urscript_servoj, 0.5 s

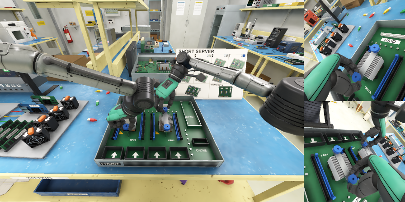R joints 98 21 -90 56 126 -89 -89, 553 -58 82, 0 -2 -100, -55 83 -1, 23, tips 15 26 124, 24 63 125, 7 65 125, -10 40 65, -21 39 59. L joints 127 23 -120 113 88 -94 146, 450 102 81, -1 -2 -100, -45 -89 2, 20, tips 15 -29 124, 24 -65 126, 6 -64 125, -10 -40 66, -22 -39 59. Torso joints 221. Base. Camera 159 0 433, 79 0 -61, 0 -100 0
servoj([1.7130, 0.3664, -1.5779, 0.9781, 2.2002, -1.5490, -1.5544]) # right
rq_move(195) # right
set_thumb([0.015, 0.026, 0.124]) # right
set_index([0.024, 0.063, 0.125]) # right
set_middle([0.007, 0.065, 0.125]) # right
set_ring([-0.010, 0.040, 0.065]) # right
set_little([-0.021, 0.039, 0.059]) # right
servoj([2.2250, 0.3953, -2.0881, 1.9728, 1.5406, -1.6441, 2.5529]) # left
rq_move(201) # left
set_thumb([0.015, -0.029, 0.124]) # left
set_index([0.024, -0.065, 0.126]) # left
set_middle([0.006, -0.064, 0.125]) # left
set_ring([-0.010, -0.040, 0.066]) # left
set_little([-0.022, -0.039, 0.059]) # left
set_torso([0.221])
set_base([0.000, 0.000, 0.0000])

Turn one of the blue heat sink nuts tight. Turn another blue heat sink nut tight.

servoj([1.9329, 0.7003, -1.8619, 1.6219, 1.8991, -0.7882, -0.2959]) # right
rq_move(246) # right
set_thumb([0.017, 0.047, 0.118]) # right
set_index([0.023, 0.054, 0.122]) # right
set_middle([0.006, 0.056, 0.122]) # right
set_ring([-0.010, 0.040, 0.062]) # right
set_little([-0.020, 0.039, 0.055]) # right
servoj([2.3407, 0.7529, -2.2031, 2.2942, 1.0959, -1.1350, 1.7070]) # left
rq_move(247) # left
set_thumb([0.017, -0.048, 0.119]) # left
set_index([0.022, -0.051, 0.122]) # left
set_middle([0.006, -0.054, 0.122]) # left
set_ring([-0.010, -0.040, 0.060]) # left
set_little([-0.020, -0.040, 0.055]) # left
set_torso([0.219])
set_base([0.000, 0.000, -0.0002])
